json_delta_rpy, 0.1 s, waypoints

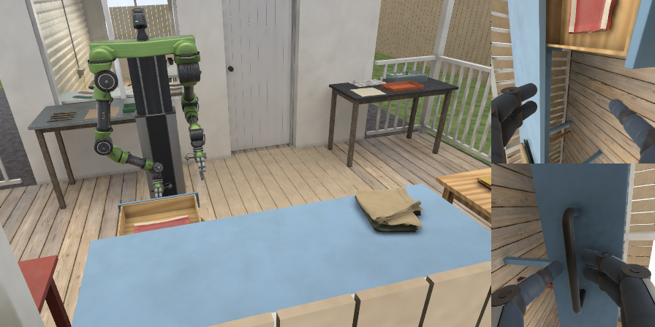R 250 -45 713, 96 0 -28, 28 0 96, 20, tips 0 -20 145, 12 16 147, -12 18 147. L 283 220 883, 81 0 -59, -59 0 -81, 85, tips 0 52 145, 12 -50 146, -12 -50 147. Base. Camera 2100 77 1857, -87 19 -45, 23 97 -4

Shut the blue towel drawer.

{"right": {"position": {"x": 0.0, "y": 0.1, "z": 0.0}, "rotation": {"roll": -0.1, "pitch": 0.5, "yaw": -0.2}, "grip": 0.09, "thumb": {"thumb_x": 0.0, "thumb_y": 3.8, "thumb_z": 0.0}, "index": {"index_x": 0.0, "index_y": -6.0, "index_z": 0.0}, "middle": {"middle_x": 0.0, "middle_y": -5.0, "middle_z": 0.0}}, "left": {"rotation": {"roll": 0.0, "pitch": 0.2, "yaw": -0.3}, "thumb": {"thumb_x": 0.0, "thumb_y": 0.6, "thumb_z": 0.0}, "index": {"index_x": 0.0, "index_y": -0.3, "index_z": 0.0}, "middle": {"middle_x": 0.0, "middle_y": -0.5, "middle_z": 0.2}}, "base": {"forward": -0.1, "left": 0.0, "turn_left": 0.0}}
